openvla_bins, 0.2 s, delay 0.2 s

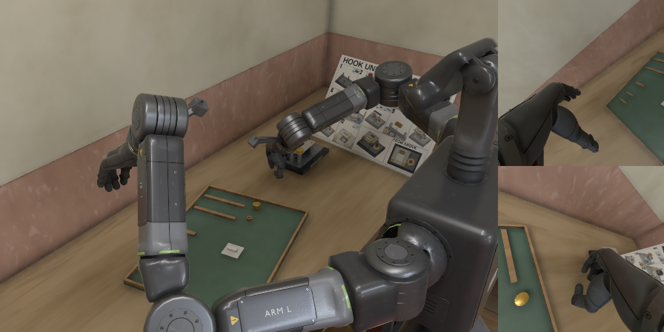R 75 20 1363, 2 83 55, -26 -53 81, 13, tips 17 27 106, 18 67 108, 7 43 74, -10 40 66, -22 39 59. L -203 49 876, 1 83 55, 78 34 -53, 96, tips 15 12 123, 21 -106 124, 4 -106 125, -13 -107 122, -28 -104 102. Base. Camera 845, -1 -84 -55

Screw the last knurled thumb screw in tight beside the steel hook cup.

115 144 114 127 91 103 36 128 128 128 128 128 128 128 128 128 128 128 128 128 128 128 128 128 128 128 128 128 255 128 128 128 128 128 128 128 128 128 128 128 128 128 128 128 128 128 128
